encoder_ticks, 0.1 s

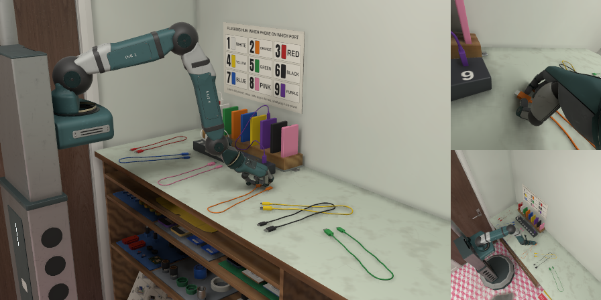R joints 24 67 102 -35 37, 607 -206 1, 36 24 -90, 61 -79 4, 4, tips 17 33 106, 18 61 108, 6 44 68. Torso joints 741. Base. Camera -549 -1573 732, 56 76 -32, 80 -60 -1
2319,2816,3210,1646,2470,4,17,33,106,18,61,108,6,44,68,741,0,0,2048

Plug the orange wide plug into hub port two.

2319,2815,3210,1646,2470,3,18,34,105,18,59,107,6,45,68,741,0,0,2048
